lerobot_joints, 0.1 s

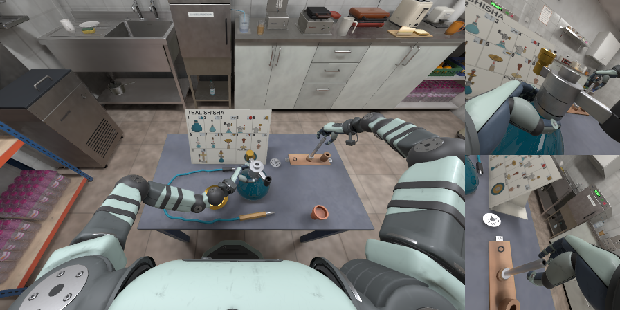R joints 106 43 16 51 -13 -43 -69, 608 -430 895, 0 0 -100, 79 62 0, 20, tips 13 17 104, 13 62 105, 5 36 62, -8 34 56. L joints 60 23 57 97 -46 24 -39, 452 -98 847, 9 -97 -22, -100 -9 0, 50, tips 14 -10 104, 17 -70 106, 4 -76 105, -10 -85 102. Torso joints 737. Base. Head 0 55. Camera 127 -2 1459, 57 0 -82, 0 -100 0
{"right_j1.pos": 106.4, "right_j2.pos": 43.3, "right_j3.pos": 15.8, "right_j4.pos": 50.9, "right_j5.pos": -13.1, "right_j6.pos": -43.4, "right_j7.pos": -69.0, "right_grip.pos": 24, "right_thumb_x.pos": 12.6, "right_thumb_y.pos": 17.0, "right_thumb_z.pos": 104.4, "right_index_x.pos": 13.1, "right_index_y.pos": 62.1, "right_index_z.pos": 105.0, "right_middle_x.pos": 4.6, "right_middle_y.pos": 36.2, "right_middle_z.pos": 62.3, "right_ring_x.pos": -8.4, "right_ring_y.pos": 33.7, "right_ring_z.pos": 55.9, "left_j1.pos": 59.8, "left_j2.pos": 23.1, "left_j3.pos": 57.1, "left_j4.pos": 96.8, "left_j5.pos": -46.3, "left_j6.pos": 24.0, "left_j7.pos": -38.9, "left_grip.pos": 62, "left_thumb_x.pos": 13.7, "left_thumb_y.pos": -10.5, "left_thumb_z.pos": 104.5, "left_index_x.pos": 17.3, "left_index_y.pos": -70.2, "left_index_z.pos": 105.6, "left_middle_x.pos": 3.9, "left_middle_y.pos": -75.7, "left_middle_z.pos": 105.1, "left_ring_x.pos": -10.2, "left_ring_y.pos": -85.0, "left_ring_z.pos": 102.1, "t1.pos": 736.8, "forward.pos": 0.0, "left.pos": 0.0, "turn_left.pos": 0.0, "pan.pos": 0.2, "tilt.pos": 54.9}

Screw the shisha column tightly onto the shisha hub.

{"right_j1.pos": 106.4, "right_j2.pos": 43.2, "right_j3.pos": 15.9, "right_j4.pos": 50.8, "right_j5.pos": -13.1, "right_j6.pos": -43.4, "right_j7.pos": -68.9, "right_grip.pos": 20, "right_thumb_x.pos": 12.6, "right_thumb_y.pos": 20.6, "right_thumb_z.pos": 104.4, "right_index_x.pos": 13.0, "right_index_y.pos": 60.2, "right_index_z.pos": 105.0, "right_middle_x.pos": 5.6, "right_middle_y.pos": 36.2, "right_middle_z.pos": 62.3, "right_ring_x.pos": -9.2, "right_ring_y.pos": 33.7, "right_ring_z.pos": 55.4, "left_j1.pos": 59.8, "left_j2.pos": 23.1, "left_j3.pos": 57.1, "left_j4.pos": 96.6, "left_j5.pos": -46.3, "left_j6.pos": 23.9, "left_j7.pos": -38.9, "left_grip.pos": 44, "left_thumb_x.pos": 12.6, "left_thumb_y.pos": -37.6, "left_thumb_z.pos": 98.5, "left_index_x.pos": 17.8, "left_index_y.pos": -54.2, "left_index_z.pos": 103.8, "left_middle_x.pos": 3.8, "left_middle_y.pos": -66.0, "left_middle_z.pos": 104.0, "left_ring_x.pos": -10.9, "left_ring_y.pos": -79.9, "left_ring_z.pos": 103.1, "t1.pos": 736.7, "forward.pos": -0.1, "left.pos": -0.1, "turn_left.pos": 0.0, "pan.pos": 0.2, "tilt.pos": 54.9}
